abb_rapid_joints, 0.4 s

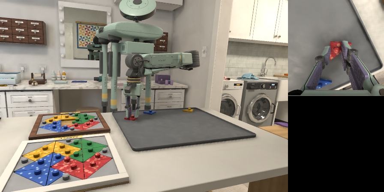R joints -30 102 88 121 79 86 -45, 580 -213 35, 0 0 -100, -71 -70 0, 26. Torso joints 606. Base. Camera 1373 -589 293, -86 47 -19, 47 88 4
MoveAbsJ [-30.2,101.8,87.7,120.6,78.5,86.1,-44.9], vmax, fine, tool0;
g_MoveTo 25.7;
Set_torso [606.0];
Set_base [0.0,0.0,0.0];

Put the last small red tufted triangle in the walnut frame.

g_MoveTo 0.0;
Set_base [0.1,0.0,0.0];
